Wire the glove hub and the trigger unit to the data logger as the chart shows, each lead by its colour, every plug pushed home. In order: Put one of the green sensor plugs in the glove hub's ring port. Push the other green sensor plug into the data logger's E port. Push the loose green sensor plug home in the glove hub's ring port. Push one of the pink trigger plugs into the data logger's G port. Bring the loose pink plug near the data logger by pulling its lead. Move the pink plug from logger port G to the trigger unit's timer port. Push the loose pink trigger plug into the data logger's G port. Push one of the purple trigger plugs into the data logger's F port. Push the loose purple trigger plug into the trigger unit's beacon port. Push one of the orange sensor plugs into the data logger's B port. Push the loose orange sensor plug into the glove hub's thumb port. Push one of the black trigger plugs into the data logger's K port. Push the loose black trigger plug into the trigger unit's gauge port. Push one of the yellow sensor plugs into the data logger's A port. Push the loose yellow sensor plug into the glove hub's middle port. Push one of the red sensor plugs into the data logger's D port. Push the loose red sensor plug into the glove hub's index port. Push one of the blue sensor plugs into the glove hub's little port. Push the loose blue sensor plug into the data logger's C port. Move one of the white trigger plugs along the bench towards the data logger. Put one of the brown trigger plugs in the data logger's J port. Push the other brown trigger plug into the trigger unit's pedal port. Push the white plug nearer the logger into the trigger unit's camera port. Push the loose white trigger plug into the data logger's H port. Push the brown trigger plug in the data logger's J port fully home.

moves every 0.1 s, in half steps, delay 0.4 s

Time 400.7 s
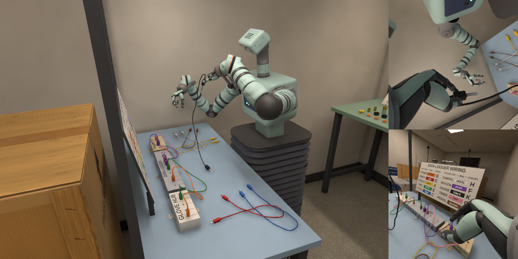C524 R475619611517577439416479450014t513521605i513558605m506536563e527649667 L509575559419554525474505404002t512471604i515450605m505462552e558572460

L455590512502474495500
L454592510502474495500
L455592512502474495500
L454590510502474495500
L449584508502474495500
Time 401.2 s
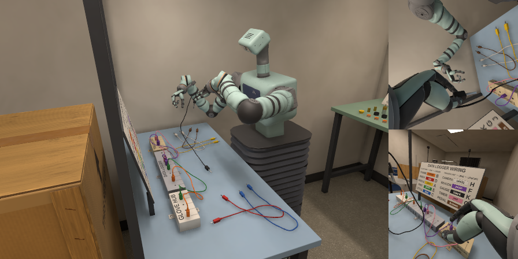C524 R475619611517577439416479450014t513521605i513558605m506536563e527649667 L497600564420560506495504400002t513471604i513449605m505462552e545583468

L443578504501472493500
L433568495502468488500
L424556488502464484500
L420550483502464484500
L419546481504464483500
